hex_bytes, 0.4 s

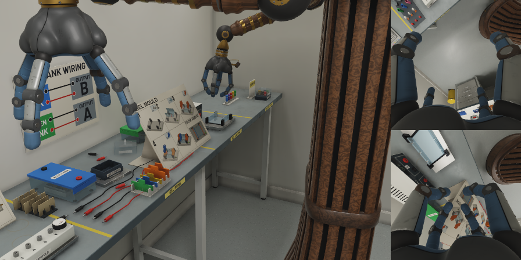R 87 481 1817, -17 98 -5, -24 -9 -97, 45, tips 0 -32 179, 36 0 177, 0 32 179, -25 0 179. L -213 202 624, 0 100 0, 27 0 96, 195, tips 0 110 179, 110 0 179, 0 -110 179, -110 0 179. Base. Camera 702, -1 35 94, 100 2 0

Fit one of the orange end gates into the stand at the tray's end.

745C258848B07F3BA6C4F800800800841800802800800800800800800800800800800800800000800800800800800800800800800800800800800800800
